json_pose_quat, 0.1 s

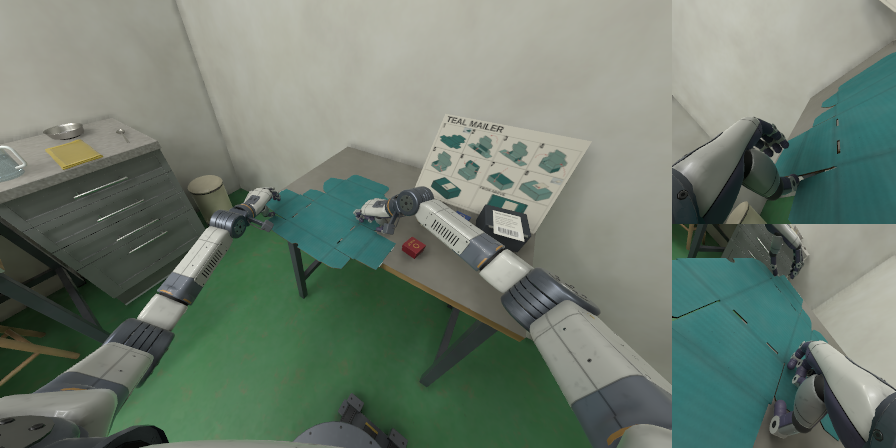R 695 -45 800, 21 1 -98, 48 87 12, 31, tips 14 15 107, 16 79 108, 6 44 75, -9 40 66, -21 39 60. L 738 302 826, 60 -10 -79, -78 14 -61, 42, tips 15 -19 124, 21 -75 125, 4 -76 125, -12 -76 122, -28 -78 109. Base. Head 6 44. Camera 130 9 1341, 72 8 -69, 11 -99 0
{"right": {"position": [0.695, -0.045, 0.800], "rotation": [0.101, 0.252, 0.962, 0.033], "gripper": 0.031, "thumb": [0.014, 0.015, 0.107], "index": [0.016, 0.079, 0.108], "middle": [0.006, 0.044, 0.075], "ring": [-0.009, 0.040, 0.066], "little": [-0.021, 0.039, 0.060]}, "left": {"position": [0.738, 0.302, 0.826], "rotation": [0.209, -0.607, 0.726, -0.247], "gripper": 0.042, "thumb": [0.015, -0.019, 0.124], "index": [0.021, -0.075, 0.125], "middle": [0.004, -0.076, 0.125], "ring": [-0.012, -0.076, 0.122], "little": [-0.028, -0.078, 0.109]}, "base": [0.000, 0.000, 0.000], "head": [0.111, 0.761]}

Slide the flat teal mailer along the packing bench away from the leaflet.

{"right": {"position": [0.701, -0.046, 0.795], "rotation": [0.100, 0.248, 0.963, 0.036], "thumb": [0.017, 0.015, 0.107], "index": [0.015, 0.079, 0.108], "ring": [-0.010, 0.040, 0.066]}, "left": {"position": [0.740, 0.300, 0.824], "rotation": [0.211, -0.613, 0.721, -0.245], "gripper": 0.043, "thumb": [0.015, -0.018, 0.124], "index": [0.021, -0.076, 0.125], "ring": [-0.012, -0.077, 0.122], "little": [-0.028, -0.079, 0.109]}, "head": [0.112, 0.760]}
